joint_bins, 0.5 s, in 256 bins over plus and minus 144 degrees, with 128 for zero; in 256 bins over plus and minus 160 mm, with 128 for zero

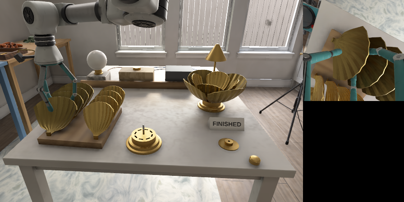R joints 69 24 -84 83 -106 87 -113, 494 -14 102, -4 1 -100, 99 -15 -4, 67, tips 0 -40 200, 34 20 199, -34 20 199. Torso joints 460. Base. Camera -160 -340 418, 90 -1 -43, -2 -100 -1

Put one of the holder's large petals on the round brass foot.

128 128 128 128 128 128 128 37 128 153 122 123 125 128 133 125 128 128 128 128 128
